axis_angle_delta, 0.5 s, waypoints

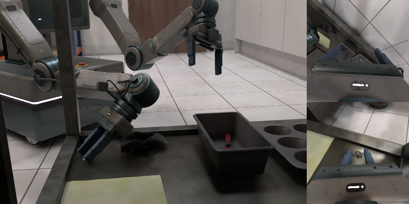R 665 -327 15, -27 -72 -64, -94 34 0, 37. L 724 113 167, 29 -43 -86, 24 90 -37, 110. Camera 1285 -788 354, -63 73 -27, 76 65 -3

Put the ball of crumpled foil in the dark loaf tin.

right position: 0.6 1.6 0.7; rotation: 0.97 -0.13 0.22 0.1; gripper: 3.6
left position: 0.0 0.0 0.0
